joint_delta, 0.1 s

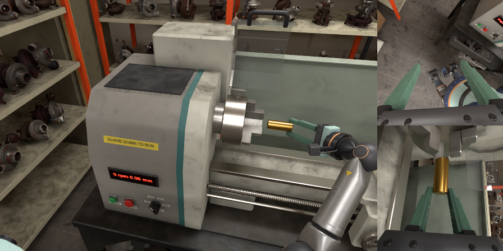R joints 145 110 -72 66 -88 88 -117, 259 -745 1206, 96 -10 -26, 23 -26 94, 30. L joints 157 48 -109 78 -42 105 31, 374 243 1316, 26 -35 -90, -20 -93 31, 80. Torso joints 310. Camera -141 -146 1678, 70 -41 -58, -51 -86 -1

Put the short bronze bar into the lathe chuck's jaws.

R501504478509516481503471 L500501500501500500500500
